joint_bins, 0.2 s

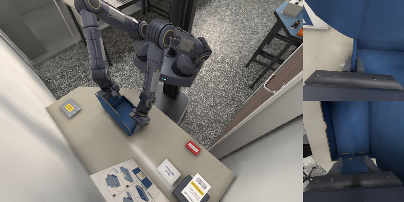R joints 2 44 12 101 -36 42 -41, 478 -135 77, 3 9 -100, 97 -25 0, 69. L joints -36 63 -31 105 -11 -12 18, 556 63 25, 56 -11 -82, -26 -97 -5, 12. Torso joints 517. Base. Camera 767 327 839, -45 -29 -85, -51 86 -3

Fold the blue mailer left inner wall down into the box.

128 128 128 128 128 128 128 164 129 131 128 127 129 126 128 21 128 128 128 128
